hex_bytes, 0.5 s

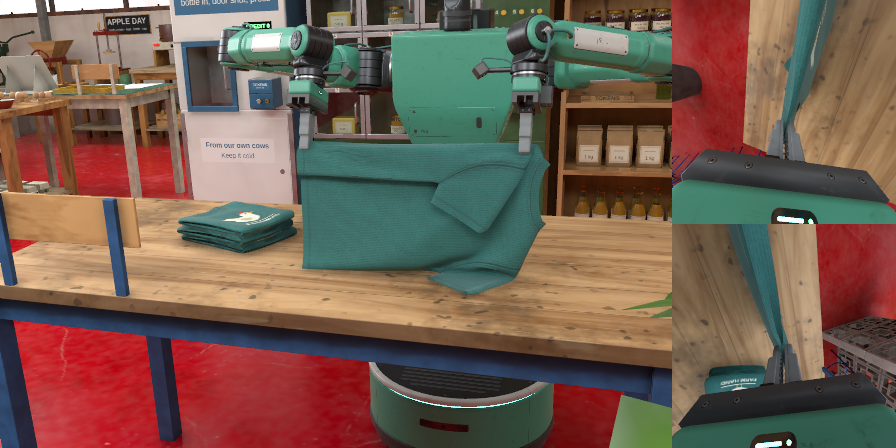R -75 268 1480, -11 94 -31, -31 -33 -89, 4. L 340 268 1339, -11 95 -31, 31 32 89, 4. Base. Camera 532, -1 29 96, 100 5 0

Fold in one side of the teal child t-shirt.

80666E87C7DD7F37FAFDF7F999A87D81D7FD7FFFCD800800800
